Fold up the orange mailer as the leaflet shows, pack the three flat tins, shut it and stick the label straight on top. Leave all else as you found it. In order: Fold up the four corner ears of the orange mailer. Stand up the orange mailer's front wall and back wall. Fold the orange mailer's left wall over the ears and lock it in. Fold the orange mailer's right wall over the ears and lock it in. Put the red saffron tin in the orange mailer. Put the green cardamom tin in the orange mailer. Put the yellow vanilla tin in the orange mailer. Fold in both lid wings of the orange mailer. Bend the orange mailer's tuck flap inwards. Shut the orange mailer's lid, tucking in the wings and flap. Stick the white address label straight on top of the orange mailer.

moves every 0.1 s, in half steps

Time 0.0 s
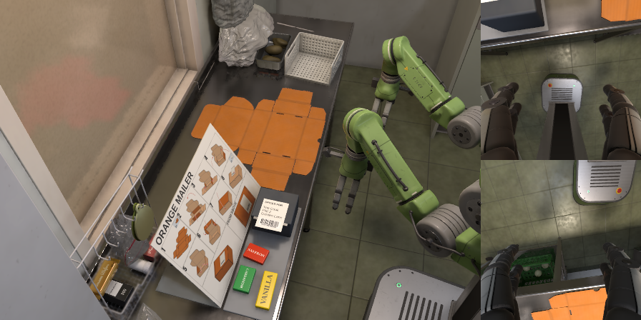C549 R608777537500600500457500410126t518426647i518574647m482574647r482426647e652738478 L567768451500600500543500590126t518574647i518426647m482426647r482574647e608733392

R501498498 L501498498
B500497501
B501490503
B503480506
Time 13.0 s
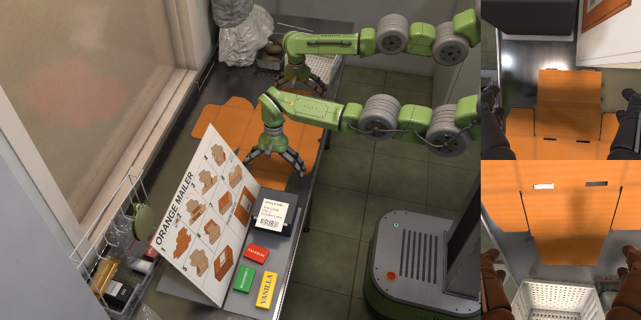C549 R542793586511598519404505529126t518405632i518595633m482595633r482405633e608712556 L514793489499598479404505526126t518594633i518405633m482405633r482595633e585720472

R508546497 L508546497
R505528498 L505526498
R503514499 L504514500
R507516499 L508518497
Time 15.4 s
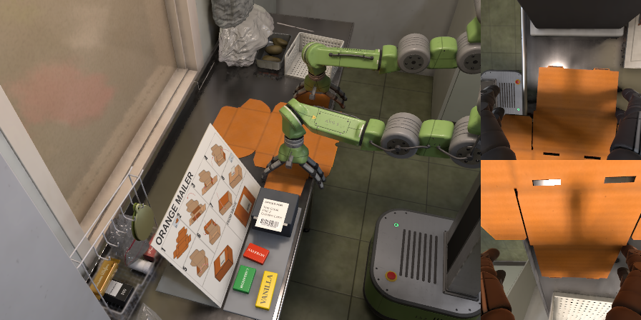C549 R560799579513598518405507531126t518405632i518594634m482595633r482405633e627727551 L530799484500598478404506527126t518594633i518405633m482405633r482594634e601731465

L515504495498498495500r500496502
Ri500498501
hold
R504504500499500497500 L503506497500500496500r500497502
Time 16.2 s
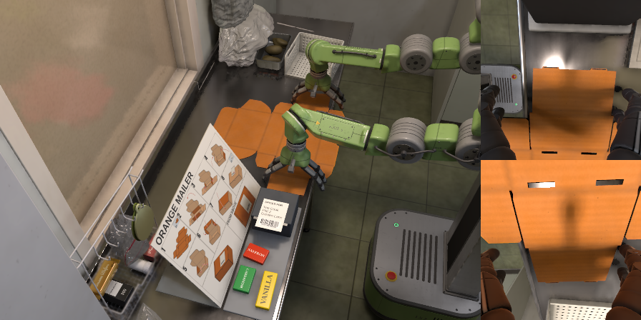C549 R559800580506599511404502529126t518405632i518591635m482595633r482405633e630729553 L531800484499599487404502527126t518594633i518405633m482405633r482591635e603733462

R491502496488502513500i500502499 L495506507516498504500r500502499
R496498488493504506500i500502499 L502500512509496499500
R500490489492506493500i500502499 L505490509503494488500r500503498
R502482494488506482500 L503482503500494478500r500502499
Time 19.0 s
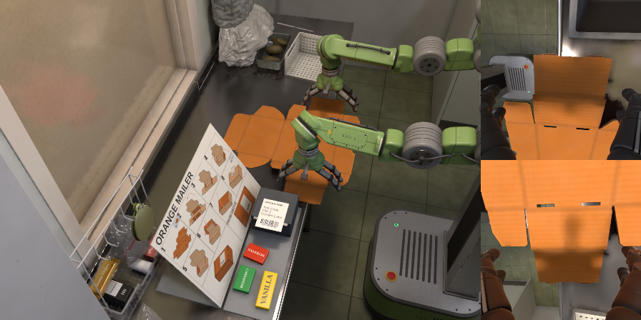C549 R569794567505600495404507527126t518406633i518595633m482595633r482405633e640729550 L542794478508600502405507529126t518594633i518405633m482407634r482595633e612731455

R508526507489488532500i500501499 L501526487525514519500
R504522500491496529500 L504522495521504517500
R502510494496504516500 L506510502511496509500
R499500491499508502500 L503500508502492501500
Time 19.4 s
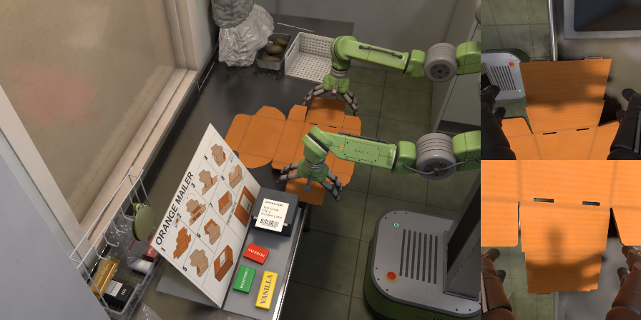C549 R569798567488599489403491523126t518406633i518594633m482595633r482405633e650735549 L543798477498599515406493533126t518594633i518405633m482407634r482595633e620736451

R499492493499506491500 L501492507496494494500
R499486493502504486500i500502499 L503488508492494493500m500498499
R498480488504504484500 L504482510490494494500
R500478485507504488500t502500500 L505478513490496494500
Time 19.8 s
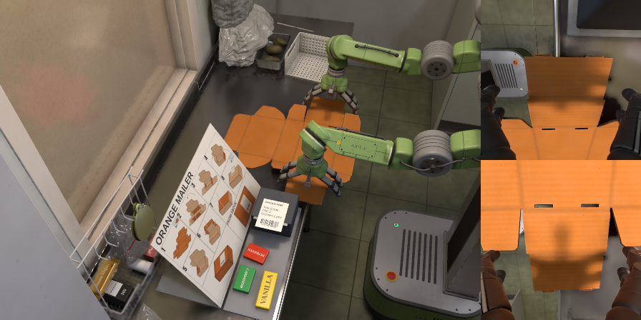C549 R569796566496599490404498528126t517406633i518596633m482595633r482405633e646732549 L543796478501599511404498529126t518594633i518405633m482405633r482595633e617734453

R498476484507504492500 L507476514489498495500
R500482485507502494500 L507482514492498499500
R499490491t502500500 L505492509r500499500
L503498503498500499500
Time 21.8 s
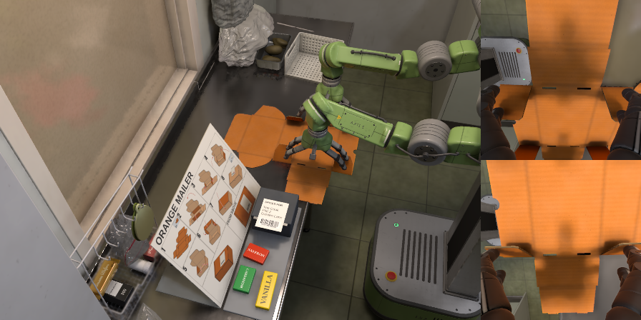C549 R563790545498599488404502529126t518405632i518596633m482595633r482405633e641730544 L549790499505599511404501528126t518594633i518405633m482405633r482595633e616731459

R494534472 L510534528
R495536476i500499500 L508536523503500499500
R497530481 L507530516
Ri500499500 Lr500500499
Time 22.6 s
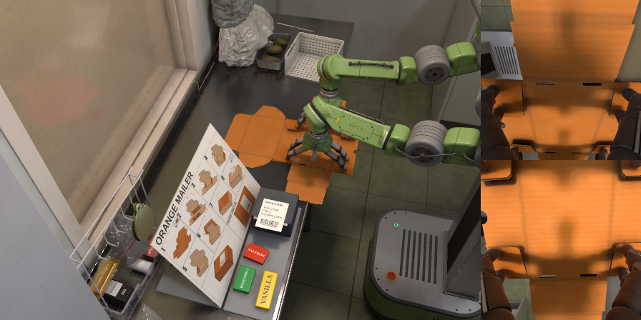C549 R561797539498599487404501529126t518406633i518594634m482595633r482405633e640733543 L551798505506599513404502529126t518594633i518405633m482405633r482594634e616733461

R505474515500500496500 L497474486496500498500r500503498
R509446532500500494500 L492446471495500496500m500501500
R513440548502498494500 L485442453495500496500
R518452561506500496500 L484452439494500498500r500501500
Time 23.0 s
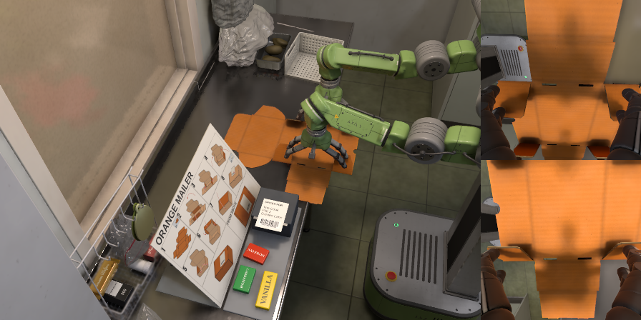C549 R563789546501599487404504528126t518406633i518595633m482595633r482405633e639728545 L549789499508599511404504528126t518594633i518405633m482407634r482595633e614730460

R517458559507500499500 L485456442493500501500m500498499
R513458547509500499500 L487456453491500505500m500498499
R508472527i500499500 L493470474r500499500
R504488510 L500488489r500499500
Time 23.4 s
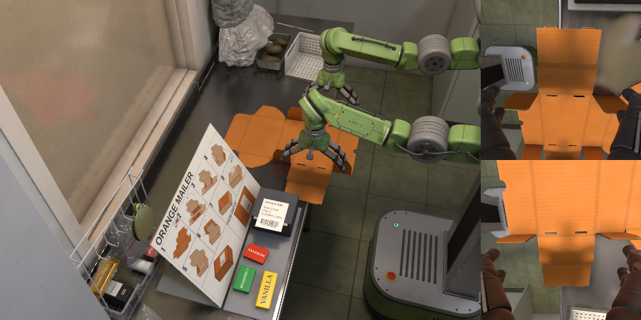C549 R566781556501600492404504528126t518406633i518595633m482595633r482405633e641725547 L546781489505600506404503528126t518594633i518405633m482406633r482595633e614726457

R502496501502500501500
L500500500
Ri500502499 L502500501499500502500
hold
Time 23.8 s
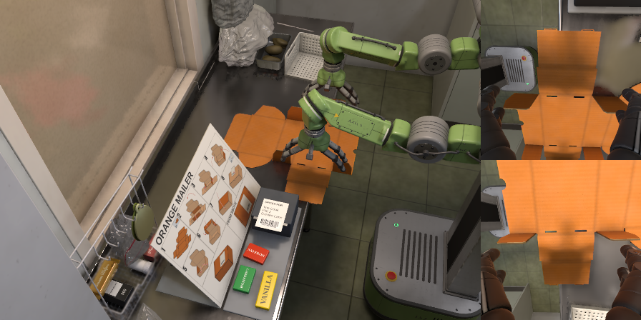C549 R566781556501600493404503528126t518406633i518593634m482595633r482405633e641725547 L546781489505600506404503528126t518594633i518405633m482406633r482594633e614726457

hold
R463492479493500501500t500502502i500497502m500498501r500502501 L530494506509482506500t500497502i500503501m500503501r500497501
R423486460488500504500t500508506i500491506m500493505r500507505 L558490511516462509500t500492507i500508506m500508506r500492506
R407480452485500505500t500511509i500488508m500488508r500512508 L572488514520454510500t500488509i500512509m500512509r500488509
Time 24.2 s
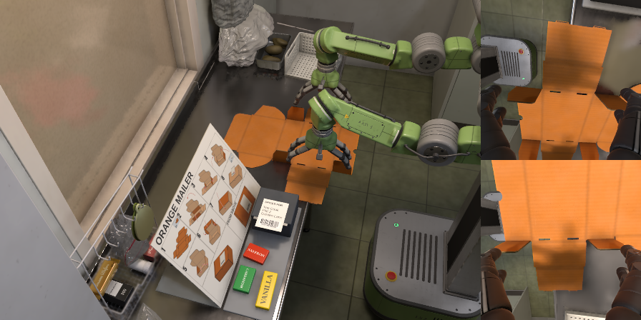C549 R560780553501599489404504528126t518407634i518593634m482594634r482406634e634723547 L550781490502599510402500520126t518593634i518407634m482407634r482592634e623728454

R411486449485500505500t500503502i500496502m500496502r500504502 L572488514519454512500t500488508i500512508m500512508r500488508
R425516450484500507500t500514507i500479509m500479509r500521509 L574488515521454513500t500487507i500514508m500514508r500487508
R445552456486500507500t500503502i500497503m500496503r500504503 L574488515521456511500t500490505i500514506m500514506r500487506
R467576465489500506500t500509504i500487505m500486506r500514506 L574488515520456510500t500492503i500511504m500511504r500488504
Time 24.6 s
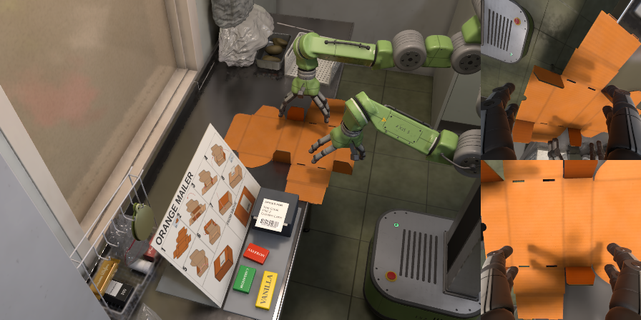C549 R541783542498597478404504528126t518421643i518577644m482577643r482423643e620721547 L566778494485596524402489481126t518576645i518424645m482424645r482577645e645729446

R484580476t500500501i500503500m500502501r500498501 L573490517520456510500t500495502i500509502m500509502r500489502
R496570488497502503500t500497499i500505498m500504498r500496498 L569494517520456510500t500496500i500511500m500511500r500489500
R500552494t500495498m500507497r500493497 L564498517520456510500t500495500i500512500m500512500r500489500
R503528499 L554506520520454510500t500494500i500511500m500511500r500489500
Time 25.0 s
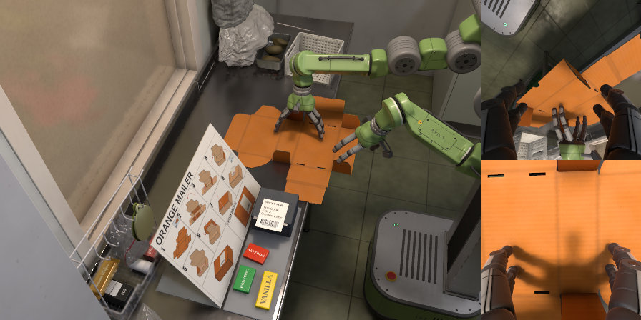C549 R539796538497597475404504528126t518419643i518580643m482580643r482421643e617726547 L579776497470591529413487452117t518570647i518436647m482436647r482563647e660735433

L547516523521454511500t500490500i500505500m500505500r500496500
Rr500498499 L534530527521456511500t500490500i500504500m500504500r500496500
L525540529520456510500t500491500
L515550532519454512500t500496502i500514501m500514501r500486501
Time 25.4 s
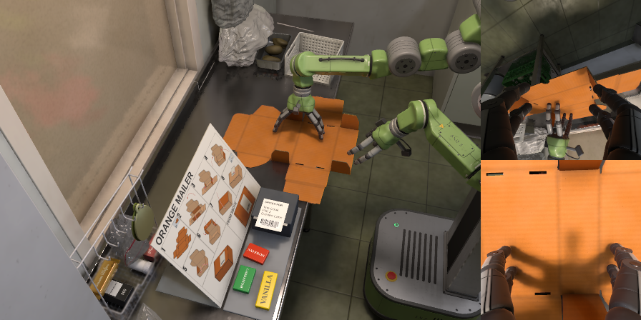C549 R538797538495597475404503529126t518417642i518582642m482583641r482419642e617726547 L588782502451583528438490422096t518557647i518444647m482444647r482556647e659738420

L509558536521454513500t500502500i500501500m500501500r500499500
Rr500498500 L505562536521454513500t500499500i500501500m500501500r500499500
L504558532520458510500i500495499m500494499r500505499
L504534521512474507500t500497499
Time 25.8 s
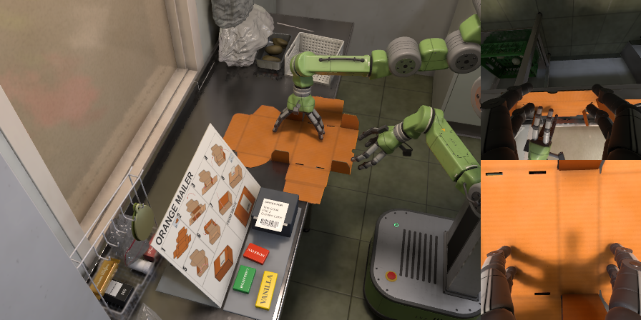C549 R538797538495597476404503529126t518417642i518582642m482582642r482418642e617726546 L589794509436574521468498405092t518556647i518448647m482448647r482552647e649744423

L503512508506490502500
Li500499500m500499500
Rr500498499 Lr500501500
L497500501
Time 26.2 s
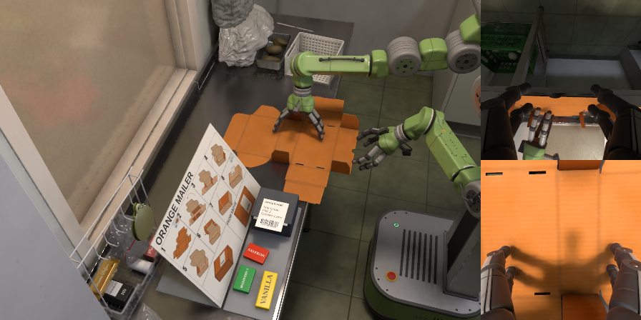C549 R538797538495597476404503529126t518417642i518582642m482582641r482418642e617726546 L589796510434573520472500404092t518554646i518446646m482445646r482554647e648745424

L480504507
Rm500501501 L462506515t500501500
L459492516
L464470514
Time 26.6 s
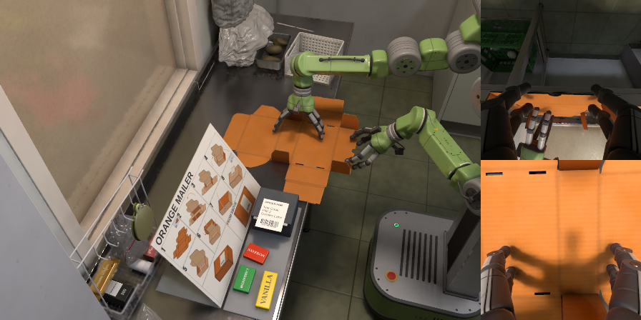C549 R538797538495597476404502529126t518417642i518582642m482583642r482418642e617726546 L583796512434573520472500404093t518554646i518446646m482445646r482554647e649746428

L465452512499500497500
Rm500498501r500499499 L458440513498500495500
Rm500494502 L455446516496498483500
Rm500493503 L455458516492498471500
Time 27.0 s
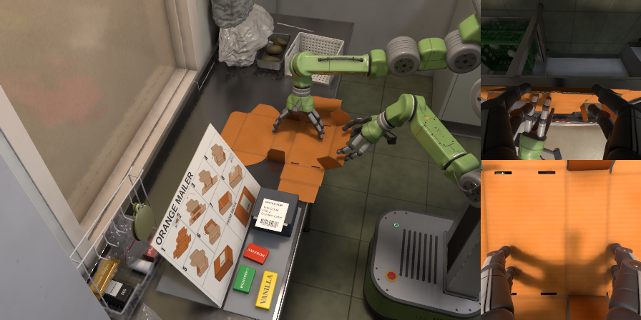C549 R538797539496597475404504529126t518417642i518582642m482588639r482417641e617726547 L575787515440578518471500404093t519555646i518446646m482445646r482554647e648745435

Rm500491504 L457472515490498466500t500499500i500499500
Rm500490504 L460484514491498464500
L465492512489498463500t500499501i500498501
Rm500489505 L473498508489498463500
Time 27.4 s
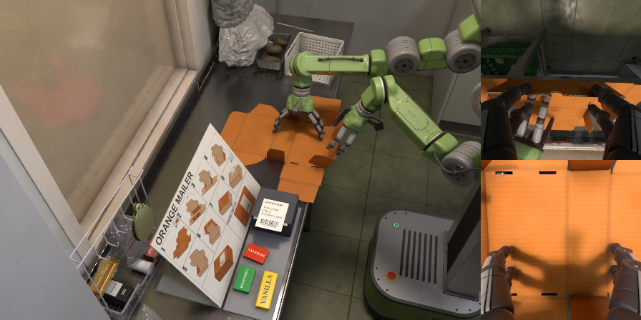C549 R538797539496597475404503529126t518417642i518582642m482587639r482417641e617726547 L568783517459590513471500404092t519555646i518446646m482445647r482554647e639741451

Rm500489505 L483506506489498463500
Rm500488506r500500501 L490512504489498463500
Rm500488506 L493514501489498463500t500500499
Rm500487506r500501501 L497518501489498463500i500501500
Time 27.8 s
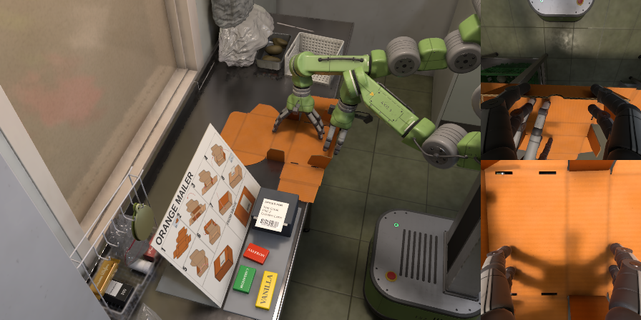C549 R538797539496597475404503528126t518417642i518582642m482585640r482417641e617726547 L566785518488599504471501404094t519554647i518444647m482445647r482554647e628736462

L503528499487498462500
Rm500487506 L508536497487498462500
L513546495487498462500i500502500
R508514497498500499500 L515544495488498465500i500503500
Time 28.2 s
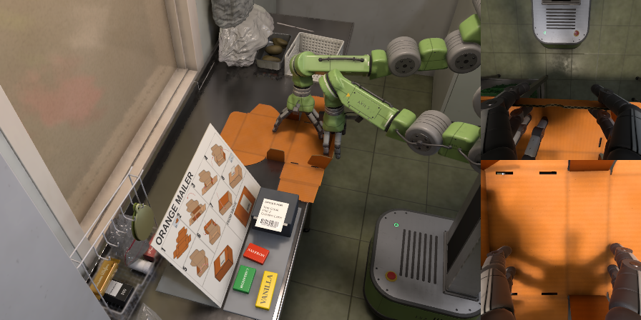C549 R538797538495597475404503528126t518417642i518582642m482583641r482417642e617726547 L567791517515599497471501404095t519554646i518443646m482445647r482555646e617730469

Rm500488506 L515536495490498477500
Rm500488505 Lt499500501i500503501
Rr500503501 Li500503501r500498501
Lt499499501i500504501
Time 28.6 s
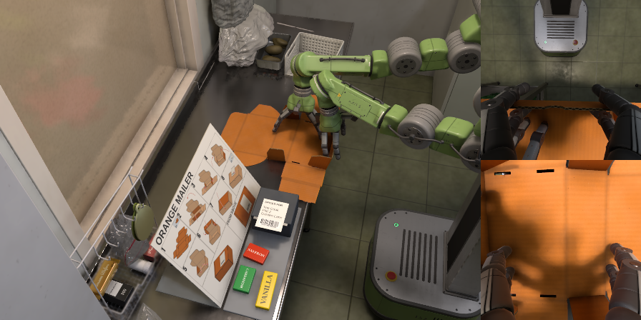C549 R538797538494597475404501528126t518418642i518582642m482581642r482416641e618727546 L568792518521598494471501404096t519556646i518444646m482445646r482556646e613728472

L514526493
R509518499m500490504r500504502 L507518494498498495500t500498501
R509520499 L500508494498500499500t500497501i500504501m500501501r500498502
R509520499r500505503 L495496496499500502500r500498502
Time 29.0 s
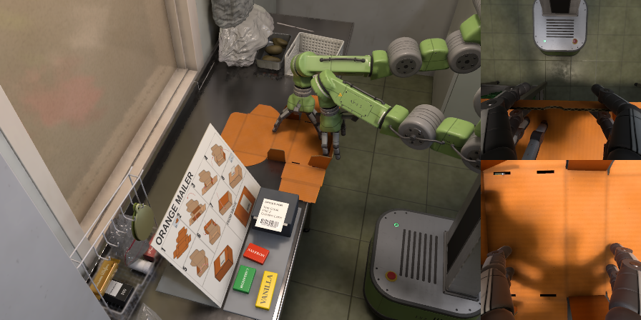C549 R538797538494597475404501528126t518418642i518582642m482582642r482415640e618727546 L567792517520598494471500404093t518555647i518445646m482444647r482554647e613729471

Rm500491504r500506503 L489490500500500504500i500504501
L487496501503500508500i500504501r500500499
Rr500507504 L488508502504500510500t500498500i500505501m500504501r500498500
L496518500t500494500i500510501m500510501r500492500
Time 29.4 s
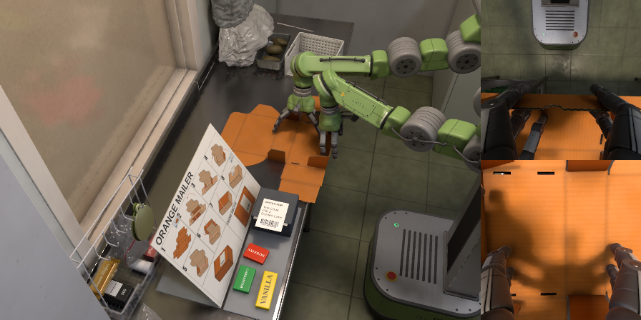C549 R538797538494597475404501528126t518418642i518582642m482582642r482416641e618727546 L565792518513599496471500404089t518553647i518448647m482447647r482553647e615730470

L503526499499500497500t500492500i500513500m500513500r500489500
Rr500508504 L505522498495500485500t500495500i500507500m500507500r500493500
L508516497494500478500t500500499i500500499m500500499r500499500
L505510498496500483500t500503500i500496500m500495500r500504500
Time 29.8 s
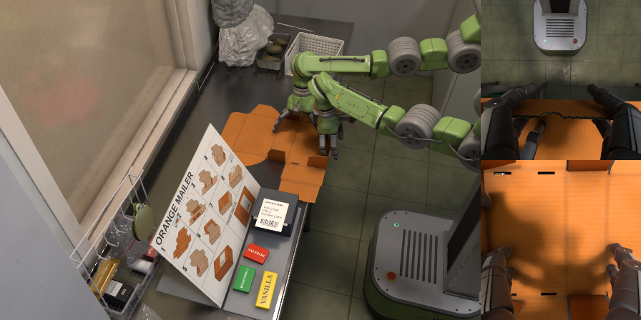C549 R538797538495597475404502528126t518418642i518582642m482582642r482416641e617726546 L566794517523597494471501404078t518548647i518454647m482456647r482545647e612729472

Rr500508504 L505510498497500492500t500503500i500495500m500494500r500505500
Rr500509504 Lt500503500i500495500m500495500r500506500
Lt500502500m500496500
Rm500491505 Lt500502500i500497500m500496500r500506500
R506502502494500498500r500510505 Li500497500m500496500r500506500
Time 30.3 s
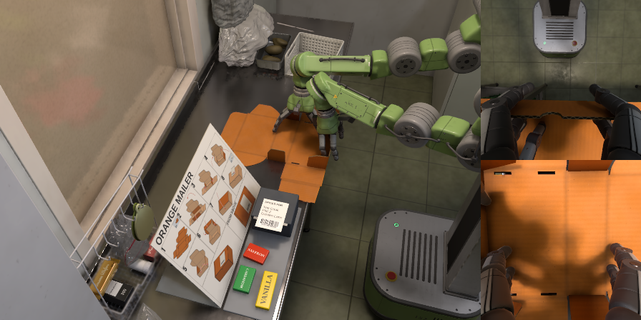C549 R538797538495597475404502528126t518418642i518582642m482582642r482416641e617726546 L566794517523597493471500404085t518552647i518450647m482451647r482547647e611728473

R500462511489500500500
R492424520486502503500 Lt500501500r500506500
R488400525483502504500m500500499r500498499
R500416537479498504500m500506497r500494497 Lm500497500
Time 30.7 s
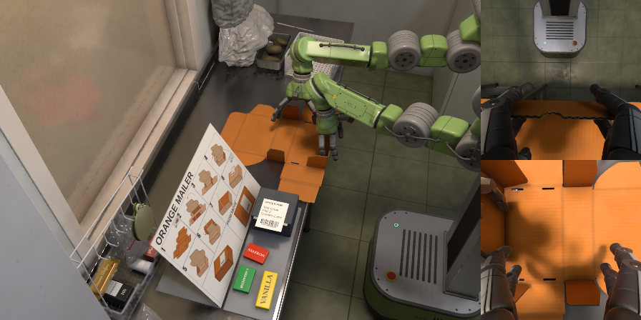C549 R537787541493595469404503529126t518418642i518582642m482574646r482425646e617721550 L566794517523597493471500404088t518553647i518449647m482450647r482548647e611728473

R519448564472492506500m500508496r500493497
R537480584465488505500m500506497r500495498e509506564 L510512496501500503500e497500503
R544500593463484506500e504512571 L523518492503498514500i500498500
R548516589465482507500r500499499 L533524488507498525500
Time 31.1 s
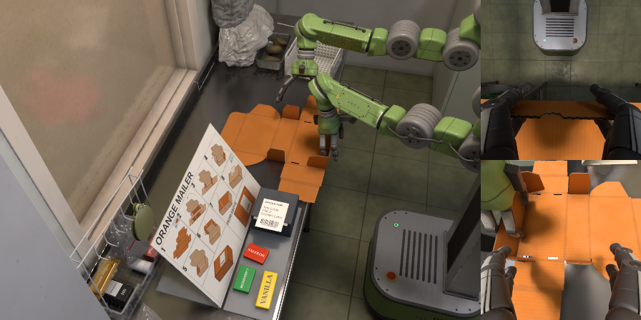C549 R543777557492584446402504520126t518417642i518582642m482582642r482418642e619720562 L567795517518598495471500404088t518553647i518448647m482450647r482549647e614729471

R553534571469480507500 L538526485508498527500
R555554544477480508500 L533526488508500527500
R550576514484480507500 L519526490508500527500r500504500
R538572496492484503500 L509524493508500529500
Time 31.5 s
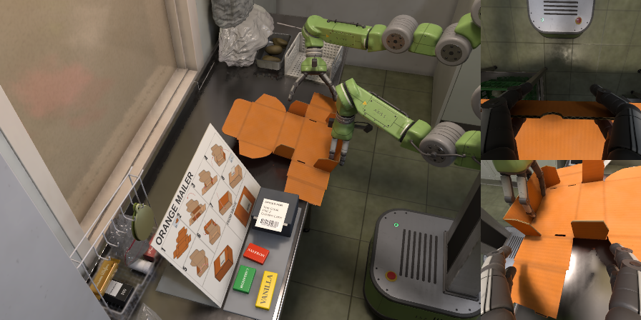C549 R553786568496572431400501507126t518417642i518582642m482582642r482418642e620724572 L571798516498600501472500404089t518553647i518448647m482450647r482549647e629737460

R518538492499492502500 L507524494508500529500
R506510496 L506518496506500522500
L504512495503500510500
R501500498
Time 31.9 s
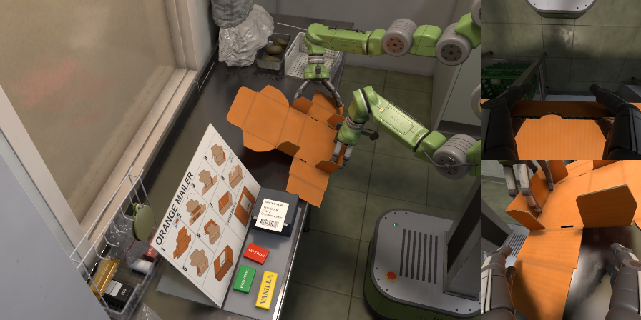C549 R557793567499571430400500501126t518417642i518582642m482582642r482418642e620726572 L571801515479598506472500404089t518553647i518447647m482449647r482551647e636741454

hold
hold
hold
hold
R499498497
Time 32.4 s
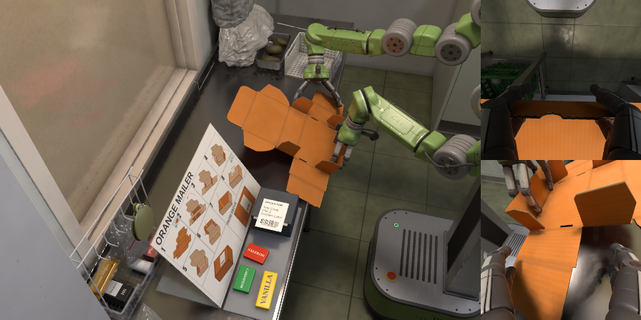C549 R556793567499571430400500501126t518417642i518582642m482582642r482418642e620726572 L571801515479598506472500404089t518553647i518447647m482449647r482551647e636741454

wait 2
R501500498
hold
R500500496
R496500483
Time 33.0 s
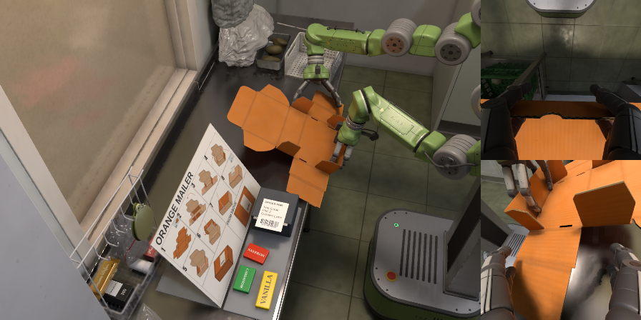C549 R556793566499571430400500501126t518417642i518582642m482582642r482418642e620726572 L571801515479598506472500404089t518553647i518447647m482449647r482551647e636741454

R489500468
R486500460
R484502459
R484502459501500503500
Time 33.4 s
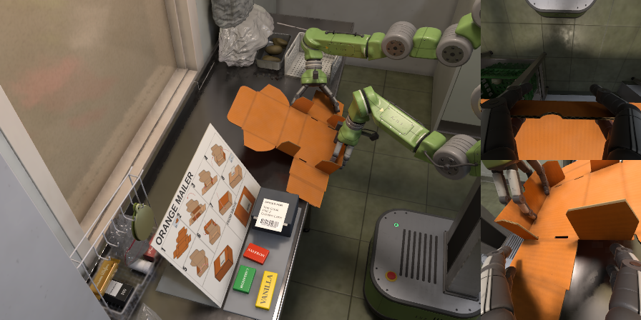C549 R553793559499571430400500501126t518417642i518582642m482582642r482418642e619727568 L571801515479598506472500404089t518553647i518447647m482449647r482551647e636741454

R488500461500500504500
R496494472499500513500
R502486486497500524500 L503504499
R510482491496500531500e527514492 Le497518503
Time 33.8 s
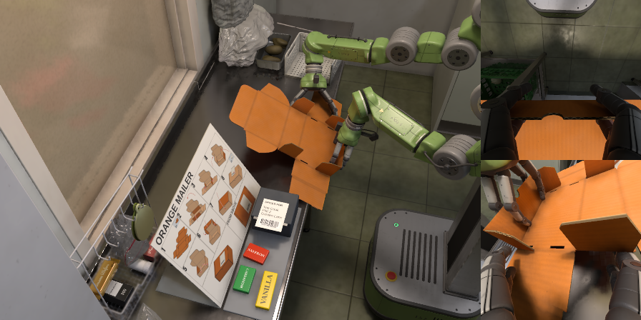C549 R551793554494571430400493502126t518417642i518583641m482582642r482418642e624730565 L571802515479598506472501404090t518553647i518447647m482450647r482553647e636741454

R515482491496500531500i500499500
R519488490498498521500i500499500 L503496499496502494500
R521492491496496509500 L503492499495502487500
R521496491497494503500 L502490501492502482500
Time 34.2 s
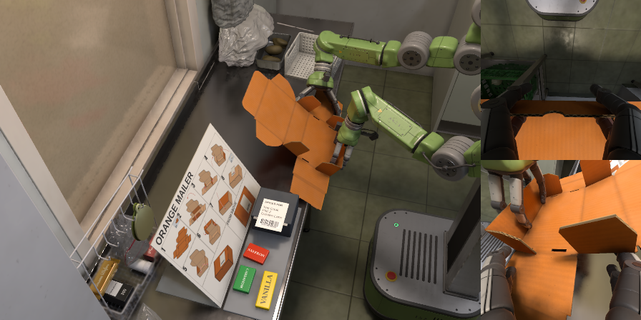C549 R554790552482566428403476502126t518417642i518585640m482582642r482418642e632732562 L572801515483598506473502404090t519553647i518447647m482450647r482553647e635742455

R523502492498494499500 L500490500491502479500
R521504491496496494500i500495503 L497488501490502477500
R519504490495498487500i500492505 L497484501489502474500
R517504490494498483500i500490506 L497482503488502471500
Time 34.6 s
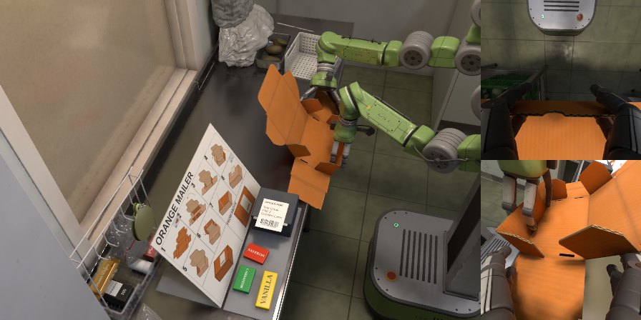C549 R558790551485564425402481503126t518417642i518589638m482582642r482418642e633732562 L572799515498600502472501404090t519553647i518447647m482450647r482553647e629739460

R517504490494498483500i500488507 L494482504488500471500
R517506490494498483500i500487507 L494482504490500472500
R517506490495498481500i500486507 L495480502490500472500
R519506490495498481500i500486507 L493480501490500472500
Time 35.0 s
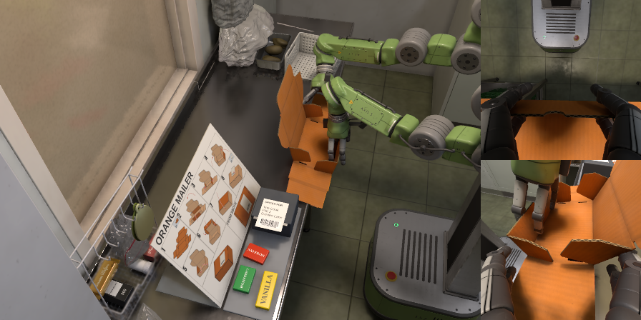C549 R560790550493561421400494505126t518417642i518586640m482582642r482418642e630729564 L572796515517598496472501404090t519554647i518447647m482449647r482553647e619733467

R518508488494500483500 L492482503491500475500
R512508481496510490500i500488506 L495486502494500483500
R508506475499522497500 L499492502
R506506470501528503500
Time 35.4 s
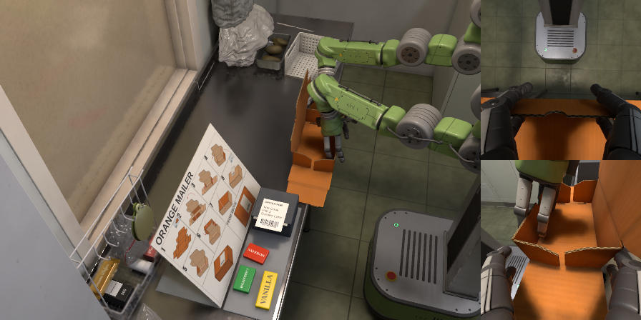C549 R562792548490559420401502514126t518418642i518580643m482582642r482418642e633730562 L571794515529595493472501404090t519554647i518448647m482448647r482553647e613728471

R504504469502530505500
R503504477500520504500i500493503
Ri500494503
R500502496i500494502
